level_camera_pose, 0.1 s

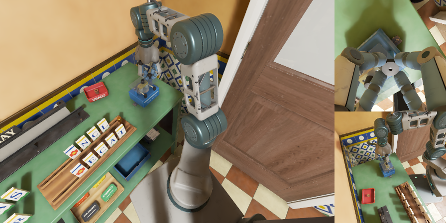R -86 519 597, 0 100 0, 83 0 -56, 25, tips 0 -22 157, 22 0 157, 0 22 157, -22 0 158. Base. Camera 637, 0 81 59, 100 0 0
R479630399500600500583500444025t500500500i500500500m500500500r500500500 B500500500

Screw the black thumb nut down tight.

R479630399500600500599500484036t500494500i506500500m500506500r493500500
